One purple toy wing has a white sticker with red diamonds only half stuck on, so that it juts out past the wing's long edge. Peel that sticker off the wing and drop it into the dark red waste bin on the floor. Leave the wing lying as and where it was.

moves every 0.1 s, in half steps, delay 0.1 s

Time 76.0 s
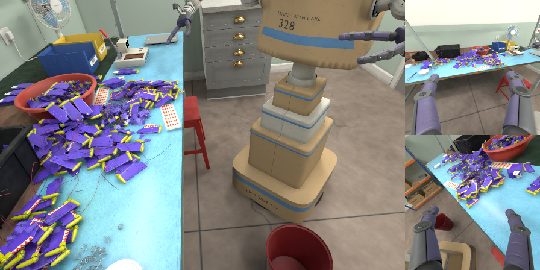C540 R463593538467550420425538555126t500426646i500574647e536530611 L584559387403515517517500598126t500575646i500426647e680590393

R501498501 L501498501
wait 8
R500496500t500501500i500499500 Lt500499500i500501500
R492496497501502501500t500512500i500488500 Lt500488500i500512500
R481498491501504504500 Li500512500
R460496480504506507500t500510499i500489499 Lt500489500i500511500
R440492471505508509500t500507499i500490499 Lt500493500i500511500
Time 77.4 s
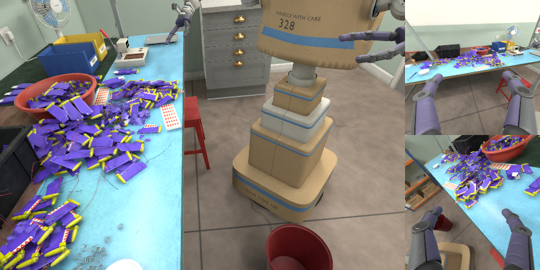C540 R461593537465550421426537556112t500435647i500564647e534530611 L584559387403515517517500598112t500565646i500436647e680590393

R424488462505512512500t500506500i500489500 Lt500494500i500511500
R415484453505514514500t500506500i500488500 Lt500495500i500511500
R416476447504516516500t500506500i500488498 Lt500494500i500511500
R420470443501518516500t500507500i500488494 Lt500493500i500511500
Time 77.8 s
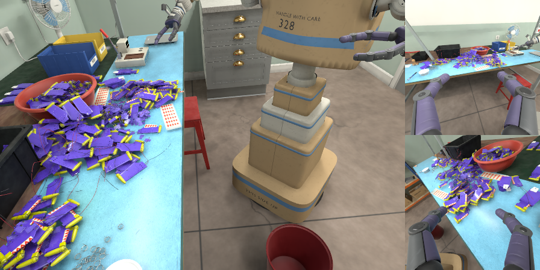C540 R445591529456550425427529562092t500443646i500552647e522533608 L584559387403515517517500598092t500556646i500448647e680590393

R426464441500518514500t500508500i500487488e437532474 Lt500492500i500511500
R429460438500520514500t500508500i500488486 Lt500492500i500511500
R430454434498520513500t500508496i500496493 Lt500492500i500512500
R436452431497520511500t500508493i500497495 Lt500492500i500512500
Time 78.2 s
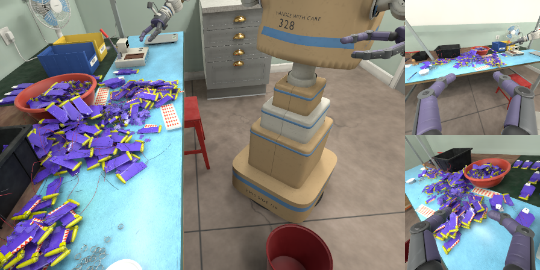C540 R428585516442545432433522571065t500453646i500534636e508538602 L584559387403515517517500598070t500547646i500461647e680590394

R440448427495522510500t500508490 Lt500493500i500512500
R446446425494524508500 Lt500489500i500513500
R452444422494524505500t500504494 Lt500488500i500512500
R460446419493524501500t500503496 Lt500488500i500506500
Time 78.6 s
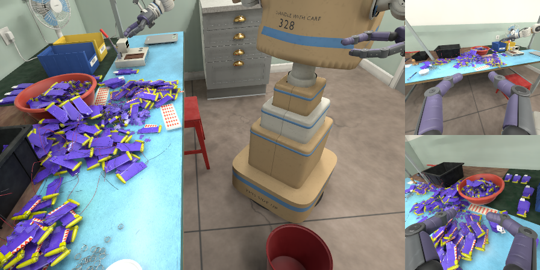C540 R414575501430539440443520580052t500463636i500531631e494547590 L584559387403515517517500599046t500537647i500475647e680590394

R468446413492526500500t500503495 Lt500487499i500504499
R476448407492526497500t500502499i500498499 Lt500497499i500505498
R491454399493526493500t500502502i500495499 Lt500490497i500517494
R504462398496526490500t500501499i500501500 Lt500495500i500501500
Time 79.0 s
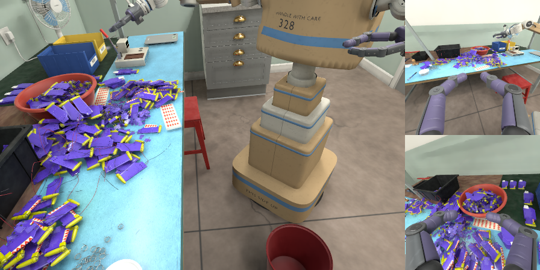C540 R406564481420537452460527588047t500467632i500530630e478555560 L584559387403515517517500599023t500524646i500484646e680590394

R519468397499524487500 Lt500497501i500496502
R530476398502520485500 Lt500502501i500495502
R543486402503516483500i500501500 Lt500499500i500496501
R551492406506514483500 Lt500498500
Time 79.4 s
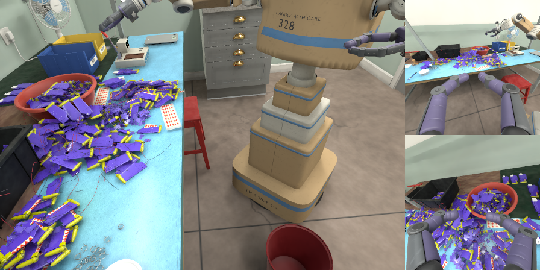C540 R408559462418544463475531592047t500468630i500531630e476551536 L584559387403515517517500599018t500519646i500485646e680590394

R561498410511512482500
R568502417512508483500
R576502423513506485500
R579504429515504484500
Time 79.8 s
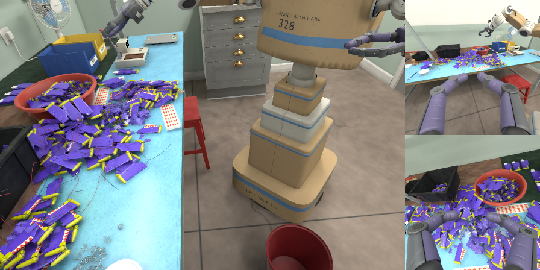C540 R420560442422557473486527595047t500468630i500531630e483542510 L584559386403515517517500599017t500517646i500483646e680590394

R582506435516502485500
R584508441519500488500
R590506447520498489500
R589506455522496491500e587474444
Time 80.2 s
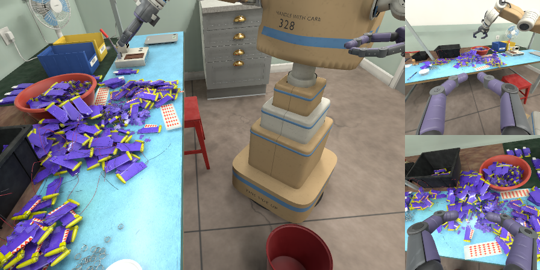C540 R437562427429568481490516598047t500468630i500531630e500531491 L584559386403515517517500599017t500517646i500483646e681590394

R579508467519496494500e556498464
R563510480516498493500e533510474
R543504487510498496500e519512485
R526502495507498499500e510512490
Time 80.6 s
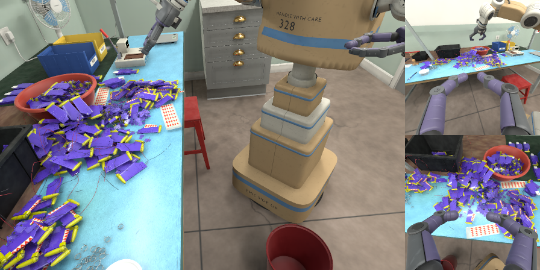C540 R454563418433574490488503599047t500468630i500531630e514528482 L584559386403515517517500598017t500517646i500483646e680590393

R514500500
hold
hold
hold
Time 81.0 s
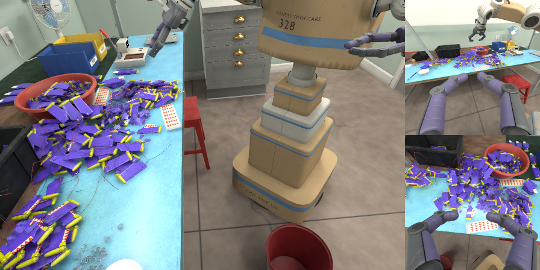C540 R458564417433574492487499599047t500468630i500531630e516529481 L584559386403515517517500598017t500517646i500483646e680590394

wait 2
R501496510
R500496511
hold
R501498507
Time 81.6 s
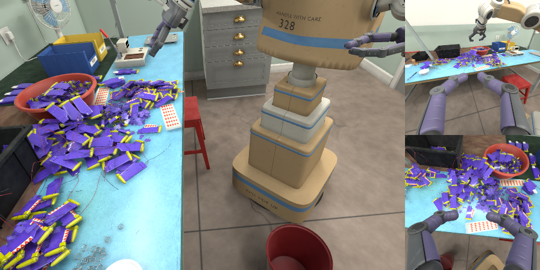C540 R458563417433574492487500599047t500468630i500531630e515528481 L584559386403515517517500598017t500517646i500483646e680590394

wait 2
R503500506 L500498503
R503508506e499514499 L500506503e496510498
R500520506e496524498 L500518503e492524497
R500530506e496534498 L500526503e483538494
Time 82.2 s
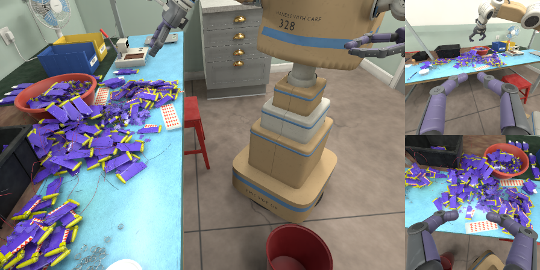C540 R458564418433574492487500599047t500468630i500531630e515529481 L584560386403515517517500598017t500517646i500483646e680591394

R500536506e496540496 L500534503e472550493
R501546504e494548497 L500544503e463560496
R501552504e493550496 L500552503e460564499
R503548506e495548494 L499550501501500499500e473556498
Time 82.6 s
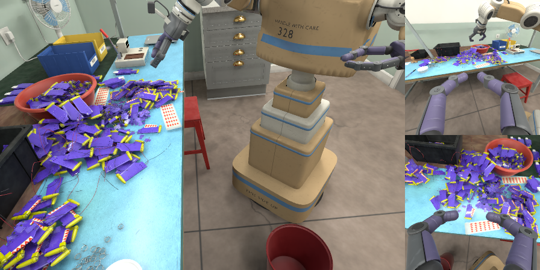C540 R458573417433574492487500599047t500468630i500531630e514537481 L584568386403515517517500598017t500517646i500483646e675601393

R501542507e496544496 L499546501e487546495
R501538507e496540496 L497546500503500497500e497542494
R501540507e496542496 L497550500e499544496
R501544504e496546496 L496556498502500496500e499548499
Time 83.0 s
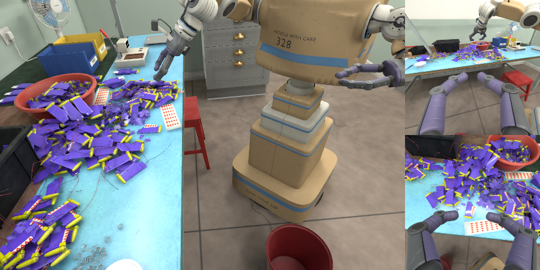C540 R458584417433574492487500599047t500468630i500531630e513549479 L584581386403516518517497598017t500517646i500483646e672615393

R501544504501500499500e495546494 L497554500502500496500e497546497
R501540504e496542496 L497550500503500497500e499544499
R503538506e496540496 L497548500503500497500e499544499
R503538506e497540494 L497548500503500497500e497544497
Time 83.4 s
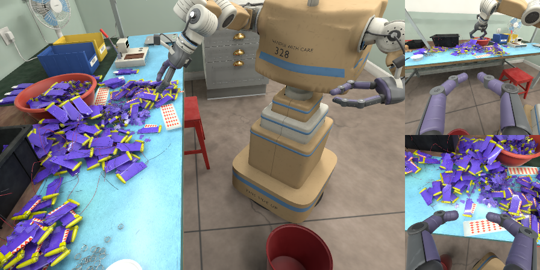C540 R457593417434575492487499599047t500468630i500531630e512556479 L583592385403517518517496598017t500517646i500483646e672622393

R500536506e497538494 L496548498503500497500e497544497
R500540506e496540496 L496552498503500497500e499546499
R501540504e495542494 L496552498503500497500e499546499
R503538506e497540494 L497550500503500497500e497544497
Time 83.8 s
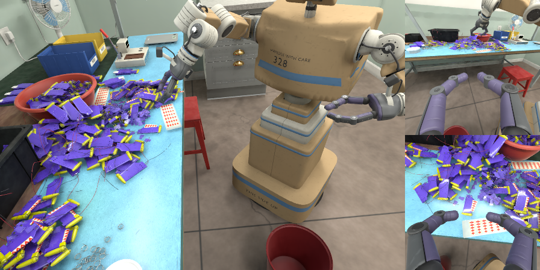C540 R457601417434575492487499599047t500468630i500531630e511564478 L582604384404519518517493598017t500517646i500483646e672632393

R503538506e497538494 L497552500503500497500e497544497
R501538507e497538494 L497552500503500497500e497544497
R500538506e497540494 L496554498503500497500e499546499
R501538504e506534492 L496556498503500497500e497546497
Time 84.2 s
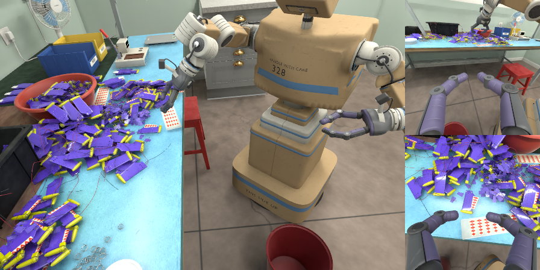C540 R458610417434574492487499599047t500468630i500531630e511572477 L582616383404520519517490598017t500517646i500483646e671642392

R504534504e529516487 L499550499503500497500e497542494
R503524506e544506486 L500538500503500497500e496536490
R501508507e531504490 L499522501e496522490
R500500508497500500500e513504496
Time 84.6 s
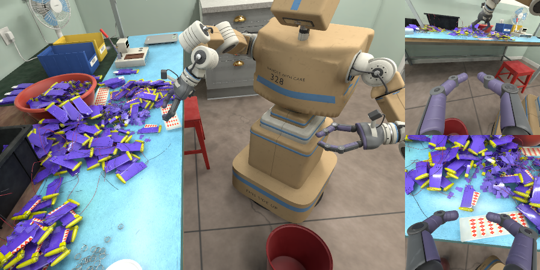C540 R458618417434574492487499599047t500468630i500531630e516576474 L581627382404522519517487598017t500517646i500483646e671652392

Re503502500
hold
hold
R501502504
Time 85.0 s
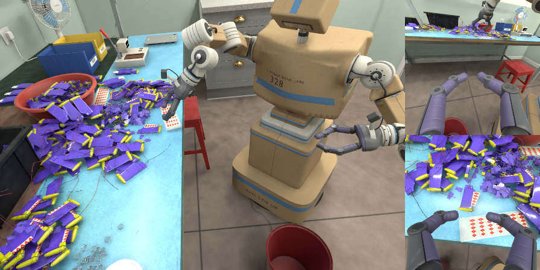C540 R458617418434574491487500599047t500468630i500531630e517576474 L581628382404522519517487598017t500517646i500483646e671653391

R500502503
R497506500500502500500e484512501
R490516495500506497500e470522503
R478532488500510494500e470534500
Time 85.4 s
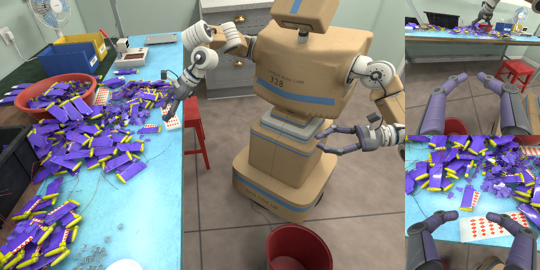C540 R457618417434574492488500599047t500468630i500531630e517577474 L581628382404522519517487598017t500517646i500483646e671653391

R471544483500514492500e470548495
R476544486500512492500e472554496
R485538492499510493500e476552495
R492526497499506496500e486540497
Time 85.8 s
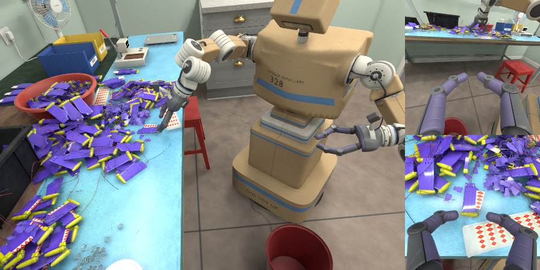C540 R453627414438579499497499600047t500468630i500531630e510584474 L581628382404522519517487598017t500517646i500483646e671653391

R497516500499504499500e492530497
hold
R500500503
hold
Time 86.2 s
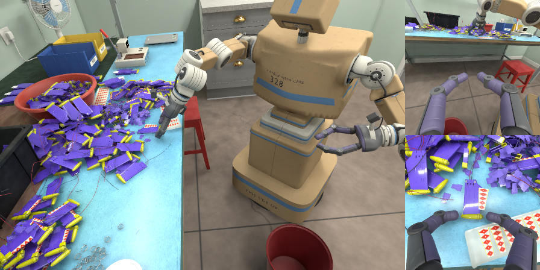C540 R451631413440580501501499600047t500468630i500531630e508590473 L581628382404522519517487598017t500517646i500483646e671653391

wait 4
R503498506
hold
hold
R504502507
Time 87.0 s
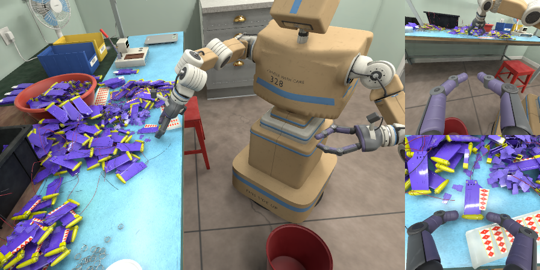C540 R451631412440580500500500600047t500468630i500531630e508590473 L581628382404522519517487598017t500517646i500483646e671653391

R505504506
R504506507
R504504507
hold
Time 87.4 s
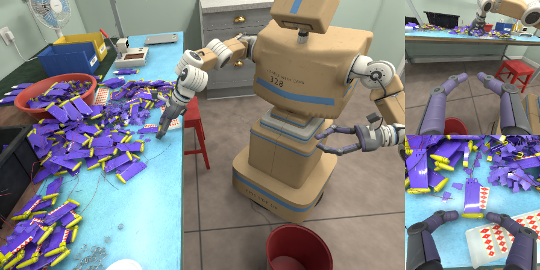C540 R452632412440580500500500600047t500468630i500531630e508590473 L581628382404522519517487598017t500517646i500483646e671653391

hold
Rt500504500i500495500
hold
hold
Rt500506500i500495500
